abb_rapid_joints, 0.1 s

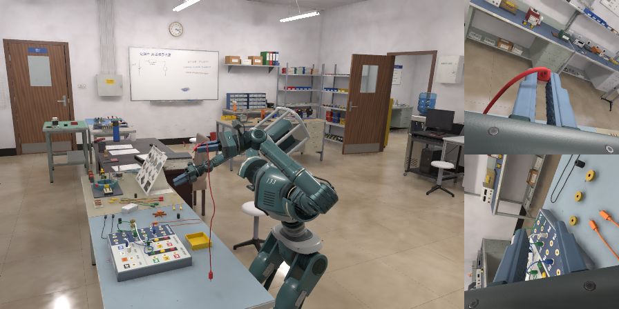R joints 53 124 -74 126 -30 -4 7, 397 -497 233, 93 1 -36, -30 -54 -79, 30. L joints 130 57 -81 108 -109 60 -115, 511 196 583, 95 -29 -14, -24 -92 30, 12. Torso joints 351. Base. Camera 930 1314 846, -43 -87 -23, -90 43 2
T_ROB_R: MoveAbsJ [53.3,124.2,-73.6,126.4,-30.3,-3.7,6.9], vmax, fine, tool0;
T_ROB_R: g_MoveTo 29.8;
T_ROB_L: MoveAbsJ [130.3,56.6,-81.1,108.1,-108.7,59.6,-115.3], vmax, fine, tool0;
T_ROB_L: g_MoveTo 11.8;
Set_torso [351.1];
Set_base [0.0,0.0,0.0];

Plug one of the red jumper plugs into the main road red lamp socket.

T_ROB_L: g_MoveTo 0.0;
Set_base [-0.1,0.0,0.0];
